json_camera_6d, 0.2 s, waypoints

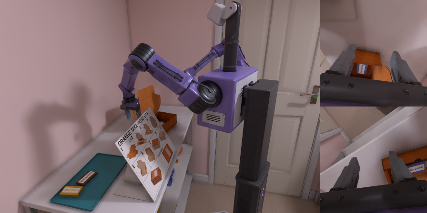R 205 -23 1474, 4 94 34, -63 29 -72, 60. L -157 68 1252, 14 85 52, -88 -14 46, 70. Base. Camera 671, -4 -94 -34
{"right": {"position": [0.205, -0.023, 1.474], "rotation": [0.779, 0.181, -0.600, -0.625, 0.289, -0.725], "gripper": 0.060}, "left": {"position": [-0.157, 0.068, 1.252], "rotation": [-0.458, 0.516, -0.724, -0.878, -0.138, 0.458], "gripper": 0.070}, "base": [0.000, 0.000, 0.000]}

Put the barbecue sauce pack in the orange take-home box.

{"right": {"position": [0.205, -0.023, 1.474], "rotation": [0.779, 0.181, -0.600, -0.625, 0.290, -0.724], "gripper": 0.060}, "left": {"position": [-0.196, 0.087, 1.206], "rotation": [-0.444, 0.522, -0.728, -0.884, -0.124, 0.450], "gripper": 0.070}, "base": [0.000, 0.000, 0.000]}
